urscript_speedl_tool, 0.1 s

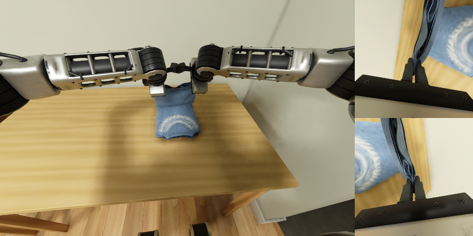R 65 272 473, -7 71 70, -8 -70 71, 7. L -75 273 458, -7 71 70, 8 70 -71, 7. Base. Head -7 45. Camera 1254, 0 70 71, 100 0 0

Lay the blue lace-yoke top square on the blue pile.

speedl(in_tool([-0.002, -0.099, -0.016, -0.16, 0.02, 0.02]), a=5) # right
rq_move(238) # right
speedl(in_tool([-0.002, 0.097, -0.017, 0.17, -0.02, 0.02]), a=5) # left
rq_move(239) # left
set_base([0.000, 0.000, 0.00])
set_head([0.00, 0.00])
